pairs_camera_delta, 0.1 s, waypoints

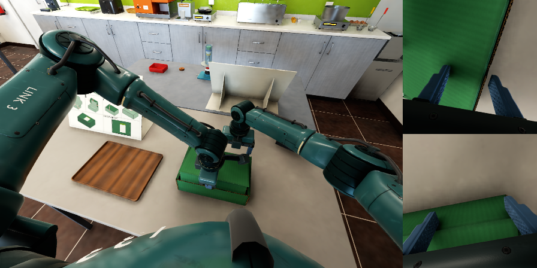R 131 75 674, 0 70 72, 98 16 -15, 100. L 33 138 548, 5 54 84, -24 83 -51, 59. Base. Head 12 45. Camera 601, 0 -71 -71

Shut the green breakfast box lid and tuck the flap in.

R: position x=+1 y=+0 z=+1 rotation rx=+0.0 ry=+0.0 rz=-0.1 | L: position x=+0 y=+2 z=+0 rotation rx=-8.5 ry=-1.2 rz=+1.2 grip=-1 | base forward=+0 left=+0 turn_left=+0.0 | head pan=-0.1 tilt=-0.1
